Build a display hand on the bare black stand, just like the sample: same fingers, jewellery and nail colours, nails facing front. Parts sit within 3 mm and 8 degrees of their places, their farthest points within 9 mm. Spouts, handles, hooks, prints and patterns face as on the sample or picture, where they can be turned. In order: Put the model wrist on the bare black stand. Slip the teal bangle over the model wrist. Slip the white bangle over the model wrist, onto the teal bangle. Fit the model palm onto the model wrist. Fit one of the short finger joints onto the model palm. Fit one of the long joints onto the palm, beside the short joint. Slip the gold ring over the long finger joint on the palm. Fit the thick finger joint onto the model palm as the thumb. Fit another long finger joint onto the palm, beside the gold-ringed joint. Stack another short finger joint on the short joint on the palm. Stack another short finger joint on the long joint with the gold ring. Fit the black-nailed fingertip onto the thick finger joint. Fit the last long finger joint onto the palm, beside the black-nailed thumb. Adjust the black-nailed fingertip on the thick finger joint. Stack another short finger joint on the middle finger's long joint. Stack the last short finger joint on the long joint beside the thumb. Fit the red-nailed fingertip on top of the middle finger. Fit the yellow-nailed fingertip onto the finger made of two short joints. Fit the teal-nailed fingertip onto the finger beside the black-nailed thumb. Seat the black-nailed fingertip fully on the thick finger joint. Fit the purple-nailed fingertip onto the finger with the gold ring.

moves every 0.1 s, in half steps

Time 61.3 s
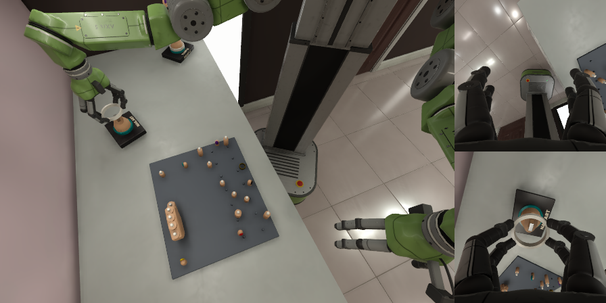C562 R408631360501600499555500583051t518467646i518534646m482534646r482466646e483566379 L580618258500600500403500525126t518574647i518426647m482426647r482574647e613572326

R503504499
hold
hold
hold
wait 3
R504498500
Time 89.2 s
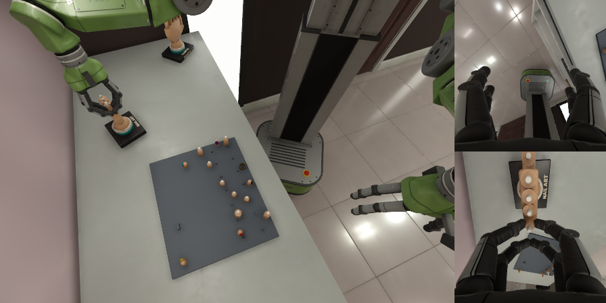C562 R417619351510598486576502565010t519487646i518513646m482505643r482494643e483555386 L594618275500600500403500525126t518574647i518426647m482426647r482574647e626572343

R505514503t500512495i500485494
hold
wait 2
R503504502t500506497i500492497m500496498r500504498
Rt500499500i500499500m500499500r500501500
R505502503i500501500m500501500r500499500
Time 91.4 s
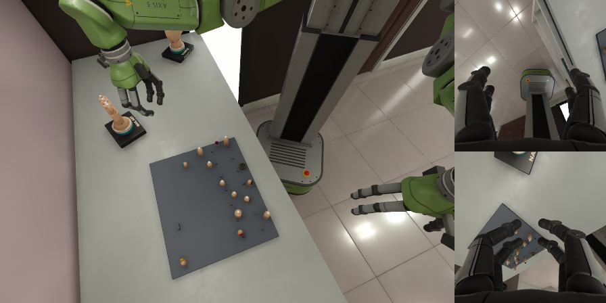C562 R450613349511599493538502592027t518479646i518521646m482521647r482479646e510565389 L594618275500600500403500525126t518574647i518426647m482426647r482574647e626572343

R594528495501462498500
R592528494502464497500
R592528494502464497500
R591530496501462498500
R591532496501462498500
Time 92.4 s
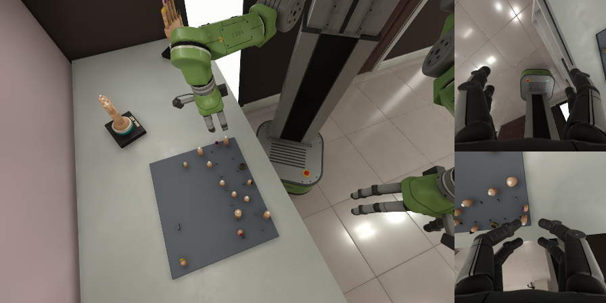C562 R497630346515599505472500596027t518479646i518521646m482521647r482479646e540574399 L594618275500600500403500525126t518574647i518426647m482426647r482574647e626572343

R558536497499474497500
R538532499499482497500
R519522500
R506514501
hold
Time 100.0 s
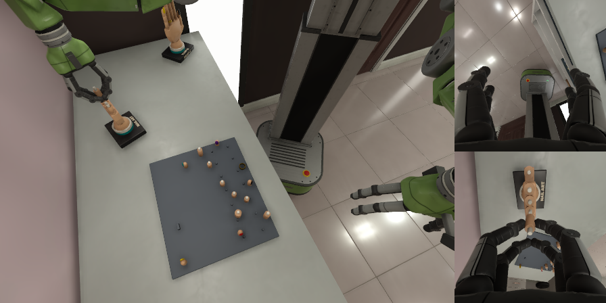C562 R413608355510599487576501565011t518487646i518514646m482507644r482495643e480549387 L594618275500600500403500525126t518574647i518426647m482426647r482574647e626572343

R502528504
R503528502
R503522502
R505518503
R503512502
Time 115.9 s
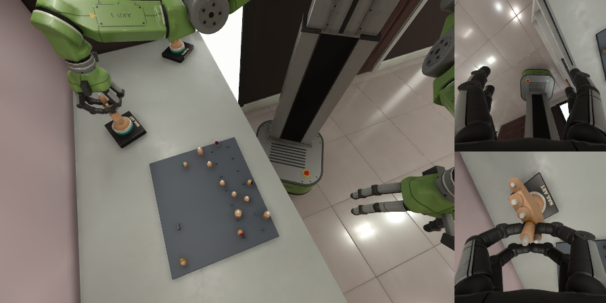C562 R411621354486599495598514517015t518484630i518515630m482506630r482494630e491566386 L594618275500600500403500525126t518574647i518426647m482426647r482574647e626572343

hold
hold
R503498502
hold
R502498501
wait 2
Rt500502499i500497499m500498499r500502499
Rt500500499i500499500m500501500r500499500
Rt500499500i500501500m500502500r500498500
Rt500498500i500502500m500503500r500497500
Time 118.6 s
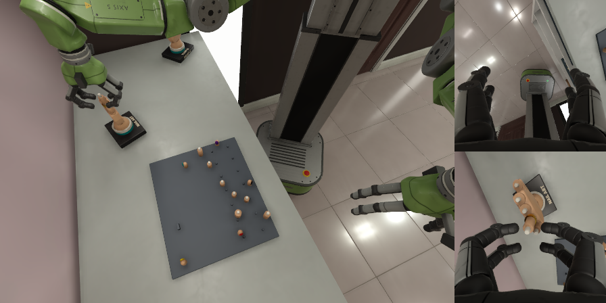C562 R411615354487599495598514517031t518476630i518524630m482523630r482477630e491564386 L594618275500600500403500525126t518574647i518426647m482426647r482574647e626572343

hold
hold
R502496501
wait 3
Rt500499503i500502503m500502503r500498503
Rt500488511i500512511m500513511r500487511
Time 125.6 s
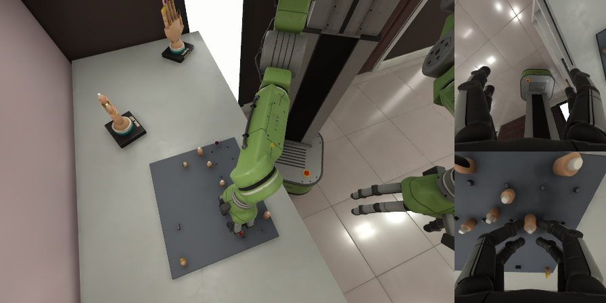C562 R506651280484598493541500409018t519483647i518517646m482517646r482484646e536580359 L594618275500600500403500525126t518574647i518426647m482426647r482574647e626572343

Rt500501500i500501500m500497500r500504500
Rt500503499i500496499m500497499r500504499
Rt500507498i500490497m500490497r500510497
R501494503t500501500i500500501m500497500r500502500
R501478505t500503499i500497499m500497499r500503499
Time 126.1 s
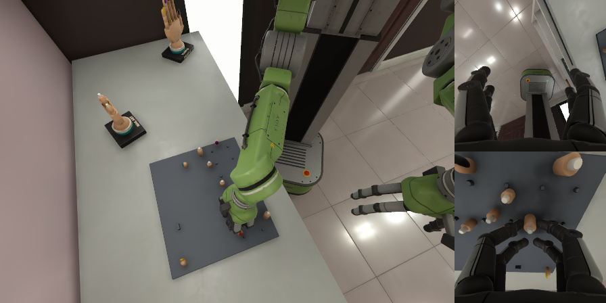C562 R506651280484598493541500409017t518484646i518516646m482511645r482490645e536580359 L594618274500600500403500525126t518574647i518426647m482426647r482574647e626572343

R496458514500504500500t500507498i500491497m500494498r500507498
R484446539501512498500t500511495i500484493m500488494r500513494
R470440566501518498500i500485494r500511495
R460442583501520498500t500511496i500484494m500491497r500508497
R455448587501520498500
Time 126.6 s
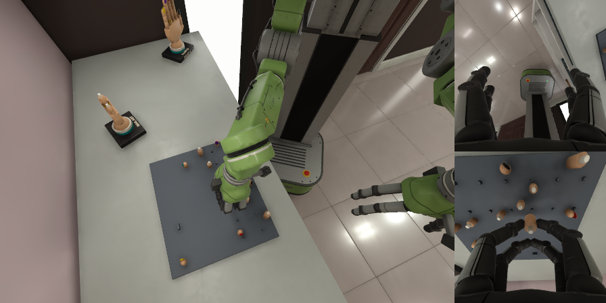C562 R501638291484599494531500405015t518486646i518516646m482507643r482495643e536585368 L594618274500600501403500525126t518574647i518426647m482426647r482574647e626572343

R451456587501520498500
R446458587501520498500r500508496
R444460586503520499500
R443462585503520499500
R438464584503522499500
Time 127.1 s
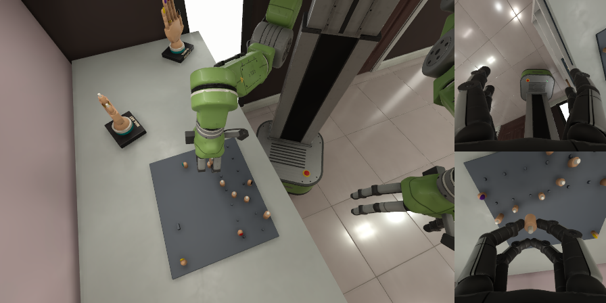C562 R487627314485599497514499401014t518486646i518516646m482506644r482495643e533588380 L594618275500600501403500525126t518574647i518426647m482426647r482574647e626572343

R435464582503522499500
R431466580502520501500
R430466579502520501500
R427468575503520499500
R425468572503520499500
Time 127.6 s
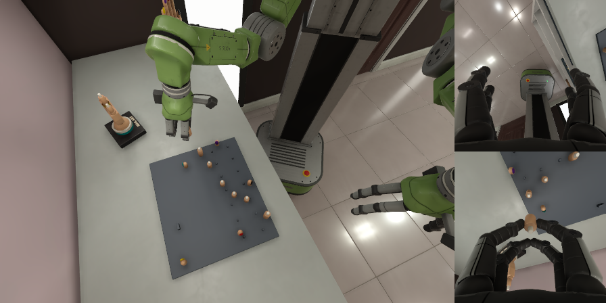C562 R468618334485599500495499400014t518486646i518516646m482506644r482495643e527586386 L594618275500600500403500525126t518574647i518426647m482426647r482574647e626572343

R422470568502520501500
R419470566502520501500
R417470565502520501500
R415470561502520501500
R412474557501520503500
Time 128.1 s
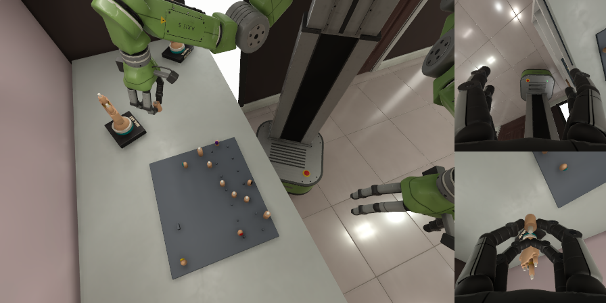C562 R446611351486599504477500403014t518486646i518516646m482506644r482495643e515580387 L594618275500600500403500525126t518574647i518426647m482426647r482574647e626572343

R412476555501520503500
R409478551501520503500
R407478547501520503500
R406482544501520503500
R406484542501520503500
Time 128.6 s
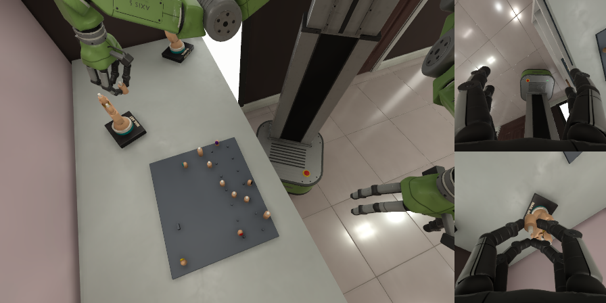C562 R421606365486599507460501408014t518486646i518516646m482506644r482495643e497571388 L594618275500600500403500525126t518574647i518426647m482426647r482574647e626572343

R403490538501520503500
R403498533500520504500
R414518528500518504500
R432538520500516504500
R463548511500510504500
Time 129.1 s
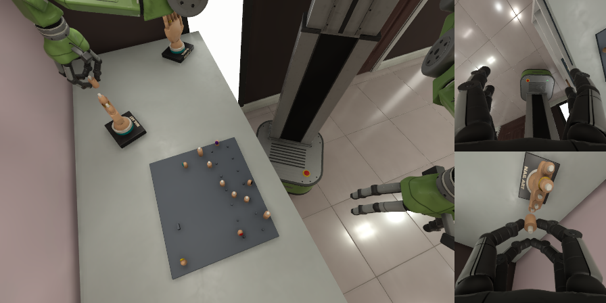C562 R397609373487599510445501417014t518486646i518516646m482506644r482495643e480555389 L594618275500600500403500525126t518574647i518426647m482426647r482574647e626572343

R490546501
R504534498
R505518499
hold
hold
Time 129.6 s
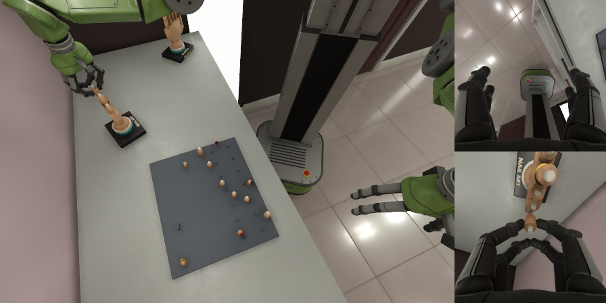C562 R396617373486598510443500418014t518486646i518516646m482506644r482495643e479556389 L594618275500600500403500525126t518574647i518426647m482426647r482574647e626572343

hold
hold
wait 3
R507496500
hold
hold
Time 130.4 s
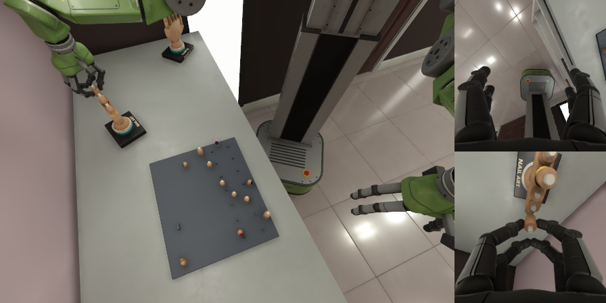C562 R396617373486598510443500418014t518486646i518516646m482506644r482495643e479556389 L594618275500600500403500525126t518574647i518426647m482426647r482574647e626572343

hold
hold
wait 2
R502510504
R503524507
R504530505
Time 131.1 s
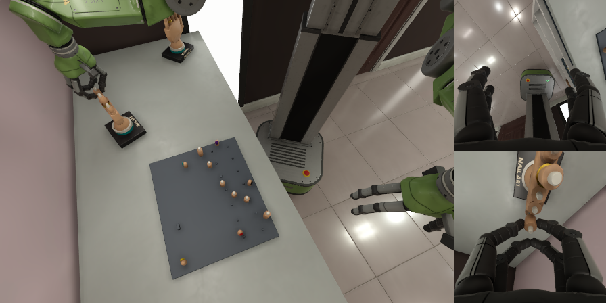C562 R396621374486598510443500418014t518486646i518516646m482506644r482495643e479556389 L594618275500600500403500525126t518574647i518426647m482426647r482574647e626572343

R503528502500502500500
R503524502
R503522502
R503516502
R506512501
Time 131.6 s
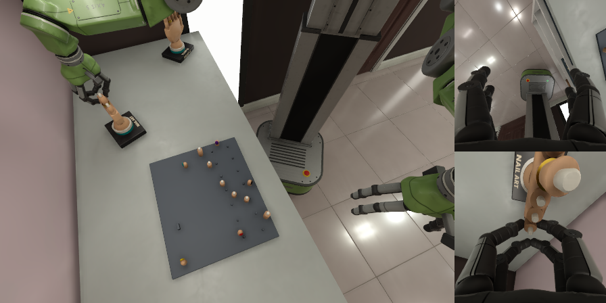C562 R396626374486598510443500418014t518486646i518516646m482506644r482495643e478555389 L594618275500600500403500525126t518574647i518426647m482426647r482574647e626572343

R506508501
hold
hold
hold
R503498502
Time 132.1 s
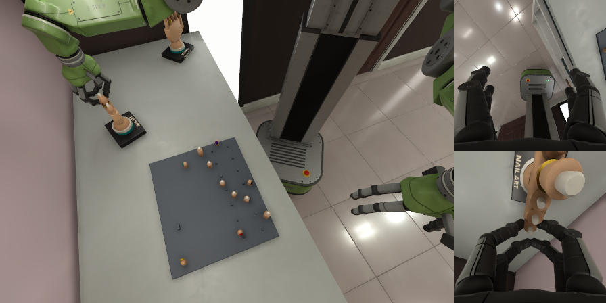C562 R396627373486599510443500418014t518486646i518516646m482506644r482495643e478555389 L594618275500600500403500525126t518574647i518426647m482426647r482574647e626572343

hold
hold
R503498502
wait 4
Ri500485494m500494496r500507496
Rt500505498i500493497m500498498r500503498
R505500503t500499500i500500501m500501500r500499500
R505502503i500501500m500502500r500497500
Rt500498500i500501500m500503500r500497500
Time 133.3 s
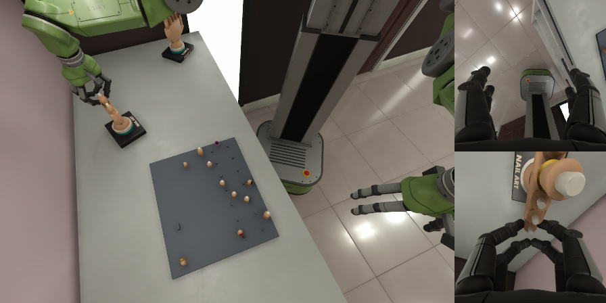C562 R396627374486598510443501418017t518484646i518517646m482508643r482493643e478555389 L594618275500600500403500525126t518574647i518426647m482426647r482574647e626572343

Rt500498500i500502499m500503500r500497500
Rt500497500i500503500m500504501r500496501
Rt500494500i500507500m500510502r500489502
Rt500495500i500505500m500511502r500488502
Ri500502500m500509502r500490502
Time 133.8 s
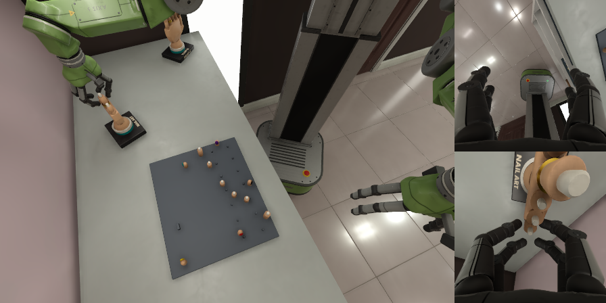C562 R396627374486598510443501418029t518478646i518523646m482517645r482484645e478555389 L594618275500600500403500525126t518574647i518426647m482426647r482574647e626572343

Rm500506502
R503496502r500497501
Ri500500501
R503494502
hold
R503484502
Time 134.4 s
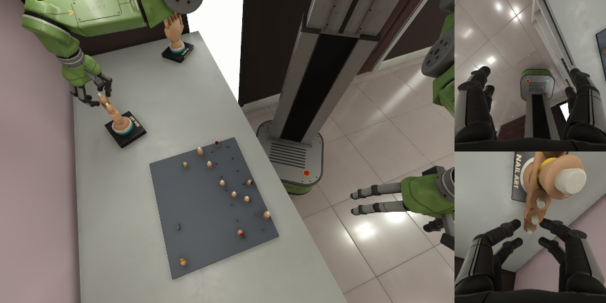C562 R396627374486598510443501418030t518477646i518523647m482522647r482478646e478555389 L594618275500600500403500525126t518574647i518426647m482426647r482574647e626572343

R506468501
R504450500
R505440503
R507428500
R514422497500498500500
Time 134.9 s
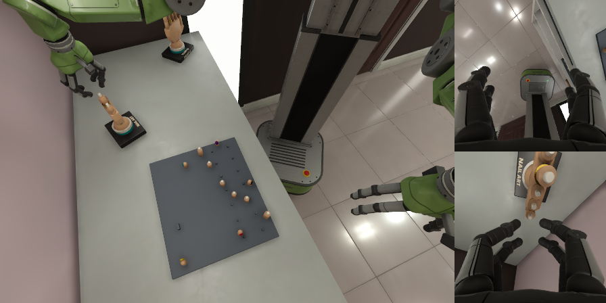C562 R396614374486598510443500418030t518477646i518523647m482522647r482478646e479556389 L594618275500600500403500525126t518574647i518426647m482426647r482574647e626572343

R535428481
R562442462501496498500
R583462447501496498500
R591476438501496498500
R593490437501496498500
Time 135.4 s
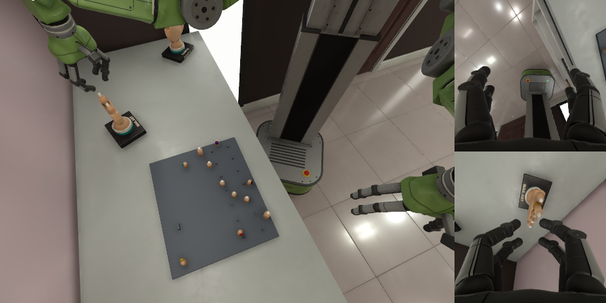C562 R411601363485598510445500416030t518477646i518523647m482522647r482478646e489564385 L594618275500600500403500525126t518574647i518426647m482426647r482574647e626572343

R595496438501494498500
R594502440
R592506439499496497500
R592510439499496497500
R594510440501496498500
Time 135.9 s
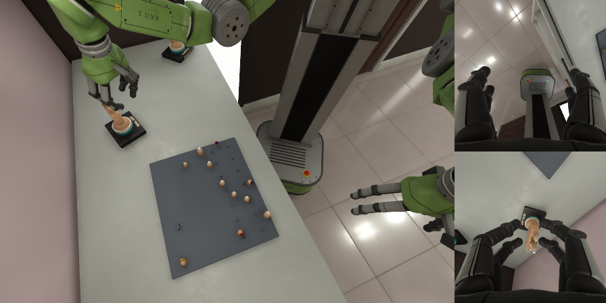C562 R435602346485598509449500414030t518477646i518523647m482522647r482478646e504571379 L594618275500600500403500525126t518574647i518426647m482426647r482574647e626572343

R594512440501496498500
R592514439500494500500
R592514439
R591516440499496497500
R591518440499496497500
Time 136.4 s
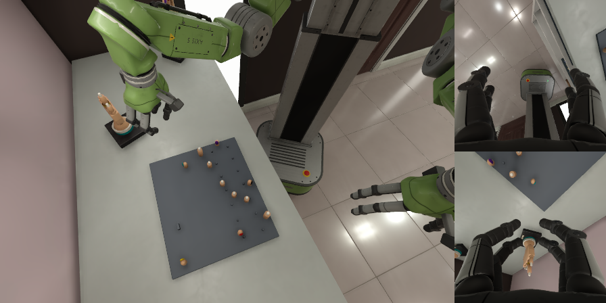C562 R459606329484598509453500412030t518477646i518523647m482522647r482478646e517576375 L594618275500600500403500525126t518574647i518426647m482426647r482574647e626572343

R591520440500494500500
R590522442500494500500
R589520441498496499500
R589522441498496499500
R589524441498496499500
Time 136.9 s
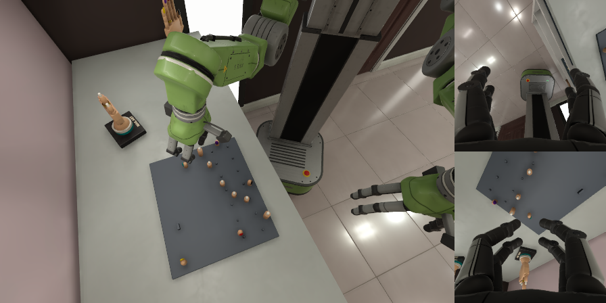C562 R482612313484598508456500410030t518477646i518523647m482522647r482478646e528580370 L594618275500600500403500525126t518574647i518426647m482426647r482574647e626572343

R590526442499496497500
R590526442498494499500
R588528443500494500500
R585530443500496500500
R587534444498496499500
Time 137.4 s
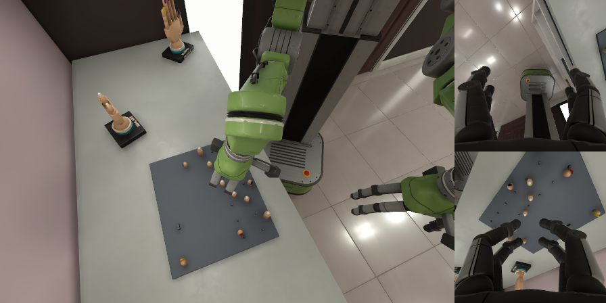C562 R505620297484598508460501408030t518477646i518523647m482522647r482478646e536582363 L594618275500600500403500525126t518574647i518426647m482426647r482574647e626572343

R587538444498496499500
R581542446498494499500
R574548451
R557550462498496499500
R537546478
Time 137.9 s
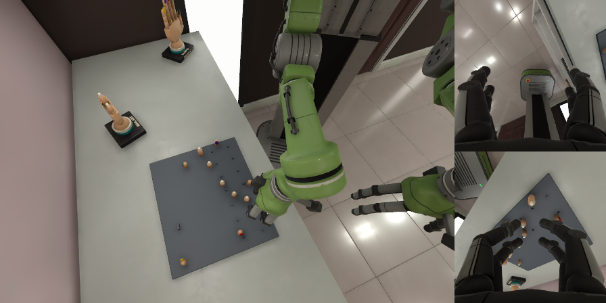C562 R525632283483598508464501407030t518477646i518523647m482522647r482478646e544579355 L594618274500600500403500525126t518574647i518426647m482426647r482574647e626572343

R517534491
R504522500
R499508502496498500500
hold
hold
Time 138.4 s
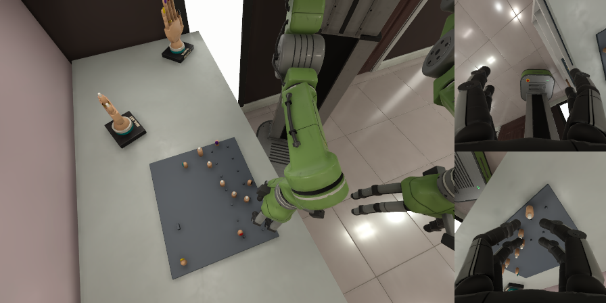C562 R527638282484598506465500406030t518477646i518523647m482522647r482478646e545579355 L594618275500600500403500525126t518574647i518426647m482426647r482574647e626572343

R501498503500500500500
hold
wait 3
R498498503
R497498505
hold
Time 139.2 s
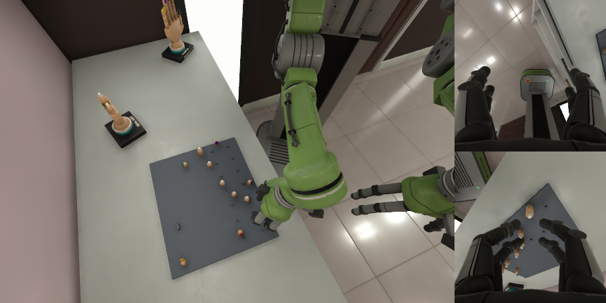C562 R527638282484598506465500406030t518477646i518523647m482522647r482478646e545579355 L594618275500600500403500525126t518574647i518426647m482426647r482574647e626572343

hold
hold
R499518502
R499538502
R500550504
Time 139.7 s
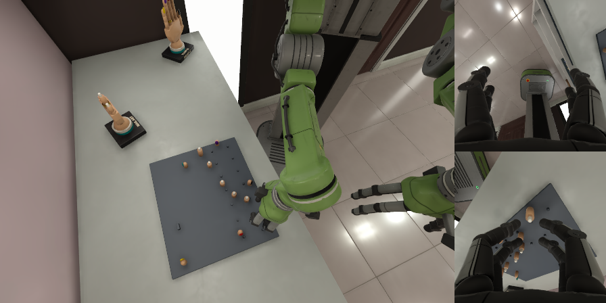C562 R526643282484598506465500406030t518477646i518523647m482522647r482478646e545579355 L594618275500600500403500525126t518574647i518426647m482426647r482574647e626572343

R501546503
R501534503
R501516503
R501504503
R501500503500500500500
